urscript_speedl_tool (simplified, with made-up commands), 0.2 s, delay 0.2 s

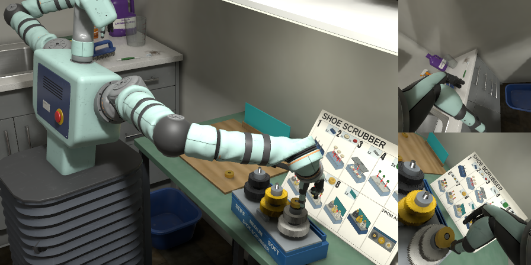R 295 688 1002, 0 100 0, 69 0 73, 30, tips 15 10 105, 12 68 105, 6 36 62. L -368 518 1929, 0 100 0, -19 0 -98, 81, tips 13 10 103, 18 -89 104, 3 -90 105. Base. Camera 862, 1 45 89, 100 -2 0

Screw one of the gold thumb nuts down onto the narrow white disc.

right: speedl(in_tool([0.064, -0.048, -0.003, 0.00, 0.00, 0.00]), a=5)
right: rq_move(151)
right: set_thumb([-0.014, -0.007, 0.001])
right: set_index([0.000, 0.000, 0.000])
right: set_middle([0.000, 0.000, 0.000])
left: speedl(in_tool([-0.001, 0.004, -0.002, 0.00, 0.00, 0.00]), a=5)
left: rq_move(0)
left: set_thumb([0.000, 0.000, 0.000])
left: set_index([0.000, 0.000, 0.000])
left: set_middle([0.000, 0.000, 0.000])
set_base([0.000, 0.000, 0.00])
